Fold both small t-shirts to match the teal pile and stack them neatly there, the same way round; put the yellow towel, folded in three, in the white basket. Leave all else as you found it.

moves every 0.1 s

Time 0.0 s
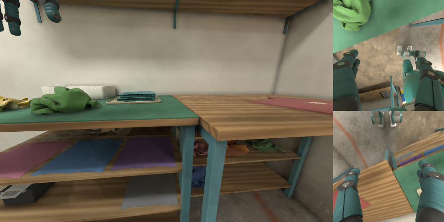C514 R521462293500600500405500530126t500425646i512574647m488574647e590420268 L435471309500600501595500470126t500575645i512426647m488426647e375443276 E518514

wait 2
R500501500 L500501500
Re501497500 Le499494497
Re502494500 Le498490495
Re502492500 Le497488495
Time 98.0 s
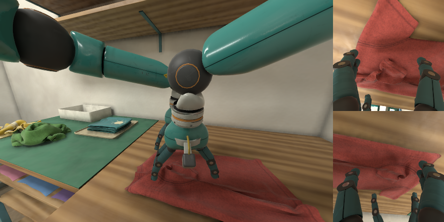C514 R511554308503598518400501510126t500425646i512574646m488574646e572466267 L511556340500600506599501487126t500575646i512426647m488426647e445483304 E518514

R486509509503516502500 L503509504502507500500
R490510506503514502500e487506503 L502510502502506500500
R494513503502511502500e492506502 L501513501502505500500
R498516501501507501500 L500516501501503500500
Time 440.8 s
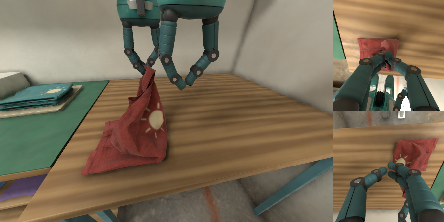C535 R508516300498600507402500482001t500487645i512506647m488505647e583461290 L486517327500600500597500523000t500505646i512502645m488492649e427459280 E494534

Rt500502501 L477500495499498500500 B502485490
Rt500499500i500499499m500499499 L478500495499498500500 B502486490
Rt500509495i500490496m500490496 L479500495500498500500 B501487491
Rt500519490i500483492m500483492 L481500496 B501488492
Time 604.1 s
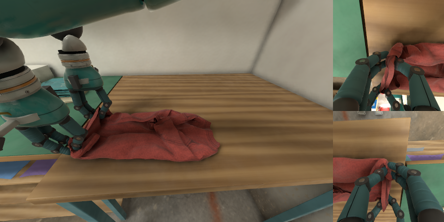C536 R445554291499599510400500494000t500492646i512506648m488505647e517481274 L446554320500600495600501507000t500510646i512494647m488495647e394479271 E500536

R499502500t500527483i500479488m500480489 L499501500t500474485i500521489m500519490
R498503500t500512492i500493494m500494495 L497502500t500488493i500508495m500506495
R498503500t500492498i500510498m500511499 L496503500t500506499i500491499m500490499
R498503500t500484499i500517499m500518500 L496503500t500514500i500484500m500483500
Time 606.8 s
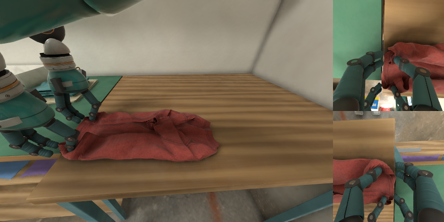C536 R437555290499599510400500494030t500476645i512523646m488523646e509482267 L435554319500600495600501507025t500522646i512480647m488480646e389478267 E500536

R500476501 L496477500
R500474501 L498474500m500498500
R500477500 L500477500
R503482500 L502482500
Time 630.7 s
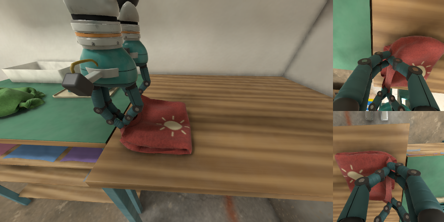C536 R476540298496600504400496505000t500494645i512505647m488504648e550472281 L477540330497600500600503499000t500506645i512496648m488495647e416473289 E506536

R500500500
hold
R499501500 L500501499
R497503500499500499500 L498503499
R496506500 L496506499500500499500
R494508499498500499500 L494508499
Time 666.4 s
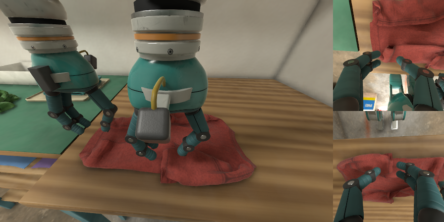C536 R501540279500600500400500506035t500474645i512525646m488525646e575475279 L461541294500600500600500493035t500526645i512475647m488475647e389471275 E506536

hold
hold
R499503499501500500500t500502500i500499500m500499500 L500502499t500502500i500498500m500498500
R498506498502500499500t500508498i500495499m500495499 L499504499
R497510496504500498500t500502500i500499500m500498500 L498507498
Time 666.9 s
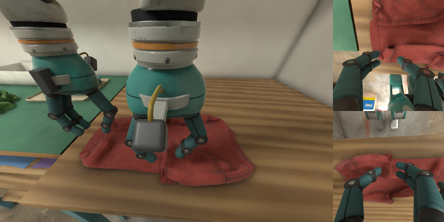C536 R500542279501600502400501506029t500478645i512523646m488523646e574476279 L460543294500600500600500493038t500528645i512473647m488473647e389471275 E506536

R497513496505500497500t500508498i500494499m500493499 L498509498
R497516496505500496500t500498501i500500501m500501501 L498512497
R496519496506500496500 L498515498
R497521497506500497500 L499517498
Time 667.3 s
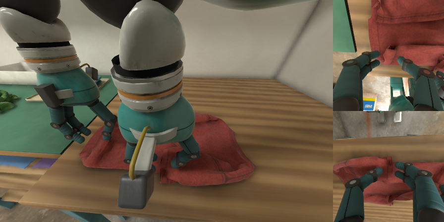C536 R499549277507599510400506507028t500477645i512522647m488522647e569478280 L460548293500600500600500494039t500528645i512473647m488473647e388474275 E506536

R498520497505500497500m500501500 L499518499
R500518499 L500517500
R500515500t500499500 L500515500
R500512500 L500511500
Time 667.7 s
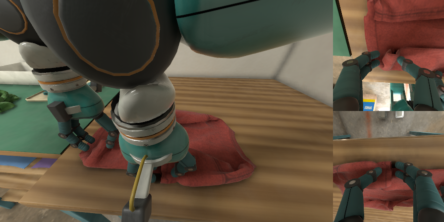C536 R499557277509599513401508507029t500476645i512523647m488523647e566483279 L460555293500600500600500493039t500528645i512473647m488473647e389478274 E506536

R500508500 L500509500
R500505500
R500502500
L500500500
Ri500502501
Rt500504500i500497501m500496500 Lt500496500i500505500m500504500
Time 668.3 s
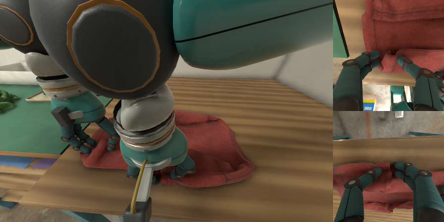C536 R499558277508599513401508507029t500476645i512522646m488523646e566484279 L460557293500600500600500494038t500528645i512473647m488473647e389480274 E506536

R502501500t500505500i500496501m500495500 Lt500495500m500505500
R503501500500500499500 Lt500495500i500505500m500505500
R504502500500500498500t500505500i500495500m500495500 Lt500495500i500505500m500505500
R505502500500500497500t500505500i500495500m500495500 Lt500495500i500505500m500505500
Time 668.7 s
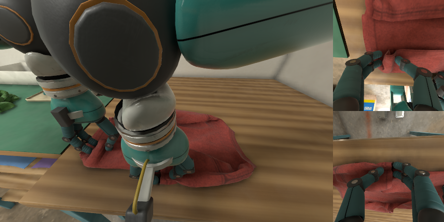C536 R499558277509599513401509507019t500482645i512518647m488517647e566484279 L460557293500600500600500494026t500522645i512479647m488479647e389480274 E506536

R505502500500500497500t500505500i500495500m500495500 Lt500495500i500505500m500505500
R504502500500500497500t500505500i500495500m500495500 Lt500495500i500505500m500505500
R504501499500500497500t500505500i500496500m500495500 Lt500495500i500505500m500505500
R504501500500500497500t500505500i500496500m500495500 Lt500495500i500505500m500505500
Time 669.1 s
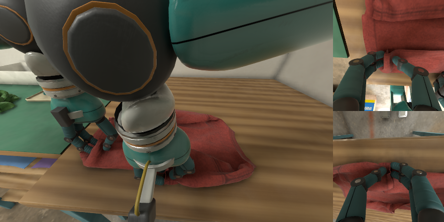C536 R501558277513598513401512507007t500488645i512512646m488512647e565484279 L460557293500600500600500494015t500516645i512485647m488484647e389480274 E506536

R504501500500500496500t500505500i500496501m500495500 Lt500495500i500505500m500505500
R503501500500501496500t500505500m500495500 Lt500495500i500506500m500505500
R503501500500501497500t500505500i500497501m500495500 Lt500495500i500506500m500505500
R503501500500500498500t500505500i500496500m500494500 Lt500495500i500506500m500505500
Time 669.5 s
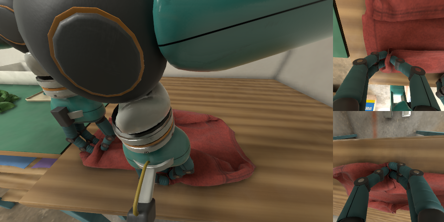C536 R502558277517598513402516508000t500493646i512508646m488507647e564483279 L460557293500600500600500494004t500511646i512491647m488489647e389480274 E506536

R502501500t500505500i500496500m500494499 Lt500495500i500506500m500505500
Rt500506499i500495500m500493499 Lt500494500i500506500m500506500
Rt500502499m500496499 Lt500493499i500507499m500506499
Ri500495500 Lt500498499i500507499m500507499
Rt500508496i500496498m500492496 Lt500495498i500505498m500504499
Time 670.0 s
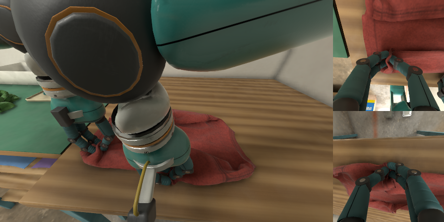C536 R502558277518598513402517507000t500492647i512505647m488506648e564483279 L460557293500600500600500494000t500511647i512494649m488493648e389480274 E506536

Rt500519491i500489495m500485493 Lt500485493i500512494m500511495
Rt500528484i500482490m500478488 Lt500474487i500519490m500518491
Rt500530481i500480488m500475486 Lt500468481i500524486m500523487
hold
Rt500528482i500481489
Rt500523486i500486492m500479489
Rt500517491i500490495m500484492
Rt500514493i500492497m500486494
hold
R500500500 L500500500
R501497501499501501500 L500498500
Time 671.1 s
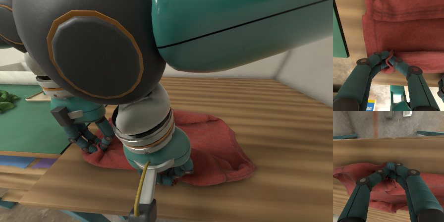C536 R502558277518598513402517507000t500495646i512503646m488506648e563483279 L460557293500600500600500494000t500509647i512494648m488495647e389480274 E506536

R502493502498503503500 L499497500
R503488503497505505500 L498495499
R504484505496506507500 L498493499
R506482507495508509500 L498491499
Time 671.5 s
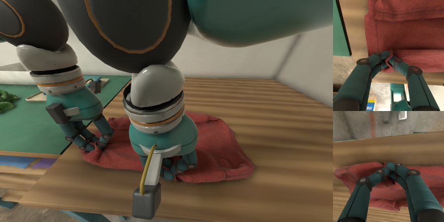C536 R503553278512599508401511513000t500495646i512503646m488506648e569481279 L459554292500600500600500494000t500508647i512494648m488495647e388478274 E506536

R507483509494509510500 L498491499
R507486510495510508500 L498492499
R508489512497512505500 L498493499
R508491514499513503500 L498494499
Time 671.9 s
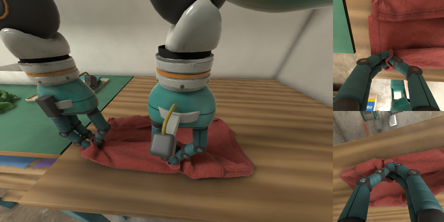C536 R506547282501600501404501528000t500495646i512503646m488506648e580480277 L458551292500600500600500493000t500508647i512494648m488495647e387476273 E506536

R508492516499514501500 L498494499
R509493518500514500500i500492496e507493499 L498494499
R510494520500514500500e507492499 L498495500
R510496519500513500500 L498496500
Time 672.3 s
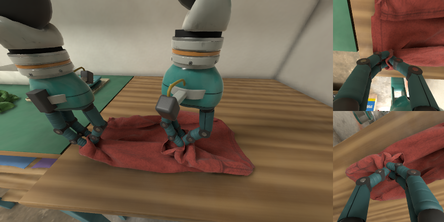C536 R510544289500600500412500547000t500495646i512503646m488506648e583477276 L457548292500600500600500494000t500508647i512494648m488495647e386474273 E506536

R508498517500511500500
R507499514500508499500 L499499500
R505500510500505499500 L499499500
R502500505501503500500
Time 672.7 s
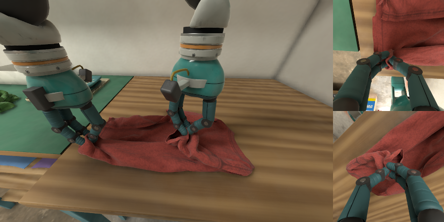C536 R513543295500600500418501558000t500495646i512503646m488506648e585477276 L457548292500600500600500494000t500508647i512494648m488495647e386474272 E506536

hold
R500500500
hold
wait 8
R501500501500501500500 Lt500473483i500521488m500519489
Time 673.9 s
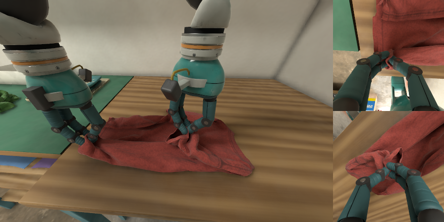C536 R513543296500600500419500559000t500494646i512503646m488506648e585477276 L457548292500600500600500494000t500508647i512494648m488495647e386474272 E506536

R502500503500502500500 Lt500490492i500506494m500504495
R503501505500504500500 Lt500511498i500486498m500485499
R504502507500506500500 Lt500521499i500480499m500479500
R505504509500507500500 L499500501t500523501i500476501m500476501
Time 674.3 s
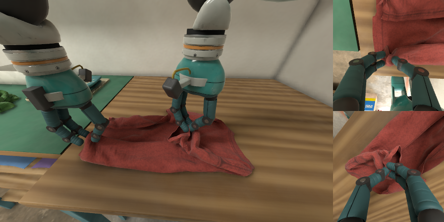C536 R515544298500600500423500564000t500494646i512503646m488506648e585477276 L457548292500600500600500493023t500521645i512482646m488481646e386474272 E506536

R506505510500508500500 Lt500515501i500485501m500486501
R506505510500508500500 L499499501t500505500i500494500m500494500
R506505511500508500500 L499499501i500499500
R506507511500508500500 L499499501t500499500m500501500
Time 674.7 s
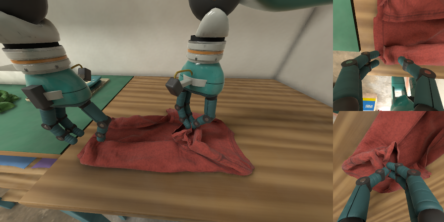C536 R517546303500600500431500573000t500495646i512503646m488506648e586478275 L456547292500600500600500494041t500530645i512472646m488471646e386474272 E506536

R506508511500508500500 L499498501
R506508510500507500500
R505507509500506500500 L500498501
R504506507500505500500 L500498501
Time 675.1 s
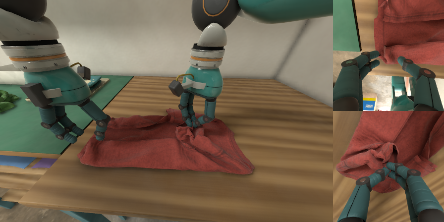C536 R520549307500600500439500579000t500495646i512503646m488506648e586480275 L456547293500600500600500494040t500529645i512472646m488472646e385473272 E506536

R503504505500503500500
hold
R500501500
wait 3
R501500501t500514493i500492496m500487494
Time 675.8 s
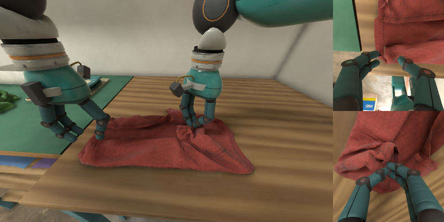C536 R520550308500600500440500580000t500495646i512503646m488506648e586481275 L456546293500600500600500494040t500529645i512472646m488472646e385473272 E506536

R502501502t500505496i500500498m500496496
R502502503500501500500t500490499i500513501m500510499
R502502503t500480500i500521501m500518499
R501501502t500479500i500521501m500520500
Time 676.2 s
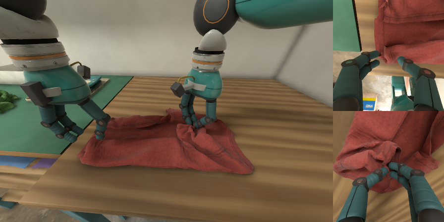C536 R521551309500600500441500581009t500487645i512513646m488512647e586481275 L456546293500600500600500494040t500529645i512472646m488472646e385473272 E506536

R501501502t500486500i500513500m500513500
Rt500495500i500505500
hold
R500500500
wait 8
R500495500500498500500
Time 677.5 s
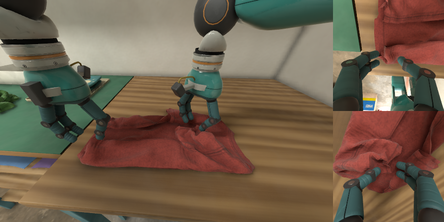C536 R521551309500600500441500581034t500474646i512525647m488525647e586481275 L456546293500600500600500494040t500529645i512472646m488472646e385473272 E506536

R499489501500496500500
R498482502500494500500
R498480503500493500500
R497483505500490500500
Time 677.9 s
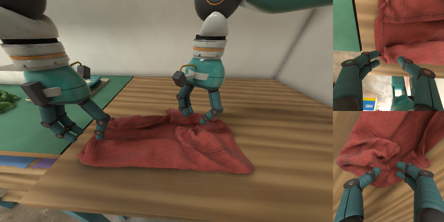C536 R521545310500600500435500576034t500474646i512525647m488525647e586478275 L456546293500600500600500494040t500529645i512472646m488472646e385473272 E506536

R495488506500488500500
R493493507500486500500
R493496509500485500500
R493498510500485500500
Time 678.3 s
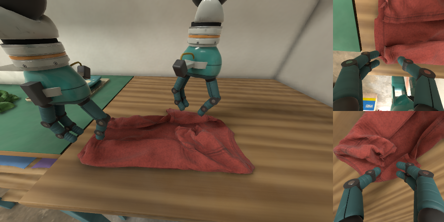C536 R518541313500600500421500561034t500474646i512525647m488525647e583476277 L456546293500600500600500494040t500529645i512472646m488472646e385473272 E506536

R492499511500485500500
R490499513500485500500
R490499514500485500500
R489500515500485500500e483495505
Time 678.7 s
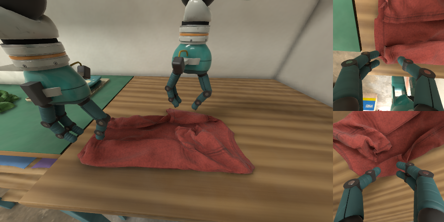C536 R514540318500600499409500542034t500474646i512525647m488525647e577475279 L456546293500600500600500494040t500529645i512472646m488472646e385473272 E506536

R488500517501485500500
R487499519501485500500
R487499519500485500500
R488500517500487500500
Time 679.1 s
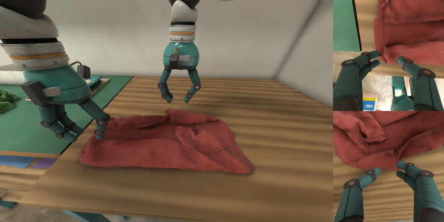C536 R509540326500600500402500521034t500474646i512525647m488525647e568474281 L456546293500600500600500494040t500529645i512472646m488472646e385473272 E506536

R489500515501489500500
R491500512501491500500
R493500509500494500500
R497500505500497500500
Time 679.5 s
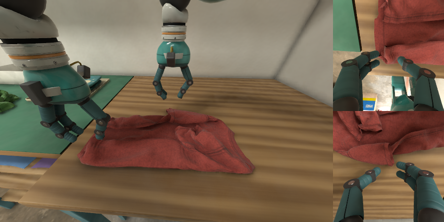C536 R505540331500600500400500507034t500474646i512525647m488525647e560474281 L456546293500600500600500494040t500529645i512472646m488472646e385473272 E506536

hold
hold
R500500500
Rt500501500 L499500500
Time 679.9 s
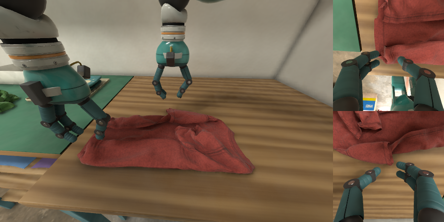C536 R505540332500600500400500506034t500474646i512525647m488525647e559474281 L456546293500600500600500494040t500529645i512472646m488472646e385473272 E506536

R500500499500503500500t500505499i500497500m500497500
R501500498500505500500t500502500i500498500m500498500
R501500496501508500500t500505499i500496499m500496499
R501500495501511501500t500499500i500499500m500499500
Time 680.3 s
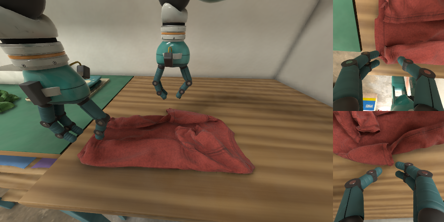C536 R505540331500600501401500515028t500478645i512522646m488522646e560474281 L456546293500600500600500493040t500529645i512472646m488472646e385473272 E506536

R502501494501514501500
R502501493501516501500
R502501492500517501500
R502501493500517501500
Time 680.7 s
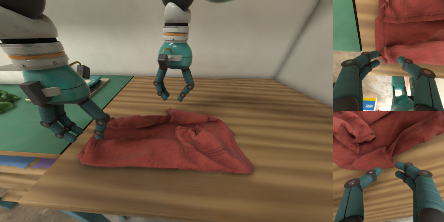C536 R506541328499600502408498538030t500476645i512523647m488523646e565475281 L456546293500600500600500494040t500529645i512472646m488472646e385473272 E506536

R501501493501517501500
R501501494501517501500e508498499
R501502494501517501500
R501502494501517501500
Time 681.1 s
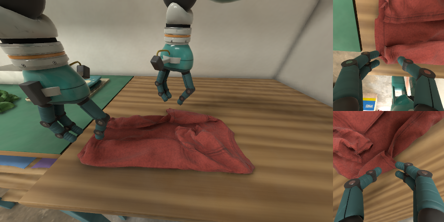C536 R506541325498600504420496560030t500476645i512523647m488523646e568475280 L456546293500600500600500494040t500529645i512472646m488472646e385473272 E506536

R502503494501517501500
R502503495501516501500
R501503495501516501500
R500503495500517501500
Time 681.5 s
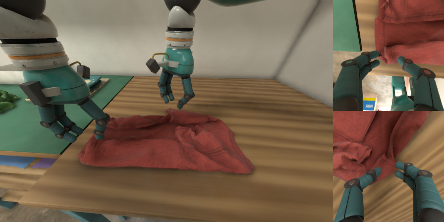C536 R507542323498600506437494578030t500476645i512523647m488523646e571476280 L456546293500600500600500494040t500529645i512472646m488472646e385473272 E506536

R501503496500517501500
R501504497501517500500
R501504497501517500500
R501505496501517501500
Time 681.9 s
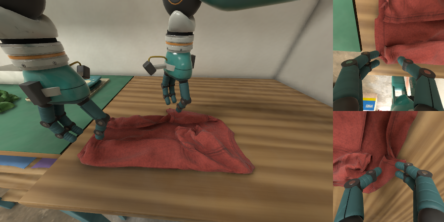C536 R507544321499600507459493591030t500476645i512523647m488523646e572478279 L456546293500600500600500494040t500529645i512472646m488472646e385473272 E506536

R501505497501517501500e503501499
R500505498501517501500
R500505498501516501500
R500506498501516501500
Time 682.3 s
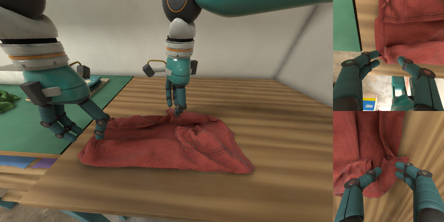C536 R508546321499600509483491598030t500476645i512523647m488523646e573479279 L456546293500600500600500494040t500529645i512472646m488472646e385473272 E506536

R500506499501517501500
R500507499501516501500
R500509499501513500500
R500512500500509500500
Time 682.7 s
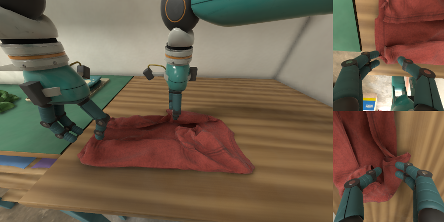C536 R507550320501599510504490599030t500476645i512523647m488523646e572482279 L456546293500600500600500494040t500529645i512472646m488472646e385473272 E506536

R500516500
R500519500
R500516500
R500511500
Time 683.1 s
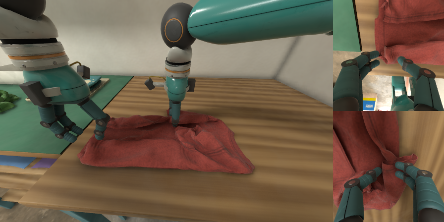C536 R508557320501600510506490599030t500476645i512523647m488523646e571486278 L456546293500600500600500494040t500529645i512472646m488472646e385473272 E506536

R500506500
hold
Ri500501500
hold
Rt500504500i500496500m500496500
R500501499m500495500
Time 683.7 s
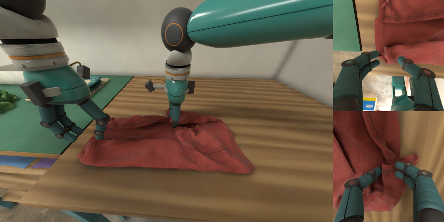C536 R508558320501599510506490599027t500478645i512522646m488521646e571487278 L456546293500600500600500494040t500529645i512472646m488472646e385473272 E506536

R500501498t500504500
R500501497501500500500t500504500i500495500m500495500
R500501496t500504500i500495500m500495500
R500501496t500504500i500495500m500495500
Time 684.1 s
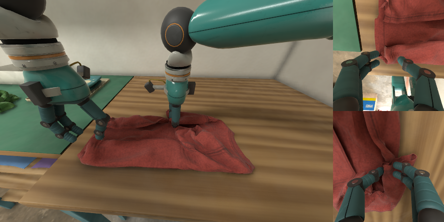C536 R507558319501599511506489599018t500482645i512517647m488516647e572487277 L456546293500600500600500494040t500529645i512472646m488472646e385473272 E506536

R500501496t500504500i500495500m500495500
R500501497500500500500t500504500i500495500m500495500
R500502497t500504500i500495500m500495500
R500502496500500500500t500504500i500495500m500494500
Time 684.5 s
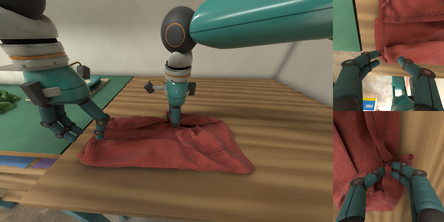C536 R507558318501599512506488599010t500486645i512514647m488512647e572487277 L456546293500600500600500494040t500529645i512472646m488472646e385473272 E506536

R500502496t500505500i500494500m500494500
R500502496500500500500t500505500m500493499
Rt500505500i500493499m500493499
Rt500506500i500493499m500492499
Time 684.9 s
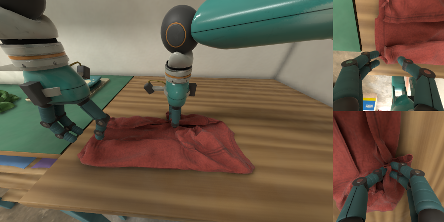C536 R507557317500599513506487599004t500489646i512511648m488509648e573487277 L456546293500600500600500494040t500529645i512472646m488472646e385473272 E506536

Rt500504499i500497499
Rt500508497i500493497m500493497
Rt500518491i500484493m500484492
Rt500527485i500477489m500477488
Rt500528483i500476488m500476487
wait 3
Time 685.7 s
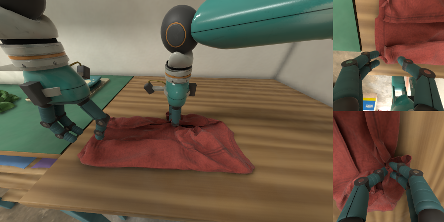C536 R507557317500599512506488599000t500493645i512508647m488507648e573487277 L456546293500600500600500493040t500529645i512472646m488472646e385473272 E506536

R500500499499499500500e499496502
R500497498497498500500
R500493498496497500500
R501488499495497500500
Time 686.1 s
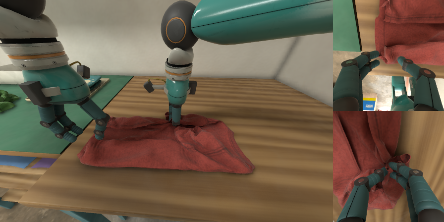C536 R507556316500600509504491600000t500493645i512508646m488507648e573485278 L456546293500600500600500494040t500529645i512472646m488472646e385473272 E506536

R502485498493496500500
R503484496493494500500
R503484495495490500500
R504485493498487500500
